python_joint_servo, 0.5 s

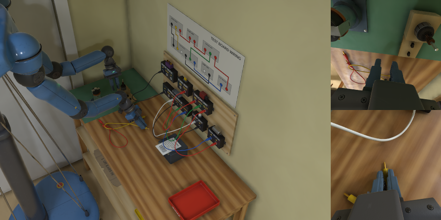R joints -22 23 51 -37 -67 87, 593 -144 18, 36 -46 -81, -79 -62 0, 11. L joints -1 22 76 18 -99 90, 566 138 122, -2 -30 -95, 100 -7 0, 22. Torso joints 784. Base. Camera -56 -1390 1437, 40 62 -68, 84 -54 0
right.servo_j([-0.381, 0.393, 0.885, -0.650, -1.171, 1.514])
right.gripper.move(0.011)
left.servo_j([-0.021, 0.387, 1.328, 0.311, -1.725, 1.573])
left.gripper.move(0.022)
torso.move(0.784)
base.move(0.000, 0.000, 0.000)

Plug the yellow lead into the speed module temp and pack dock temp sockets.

right.servo_j([-0.382, 0.341, 1.109, -0.615, -1.311, 1.408])
right.gripper.move(0.000)
left.servo_j([-0.021, 0.386, 1.330, 0.311, -1.726, 1.573])
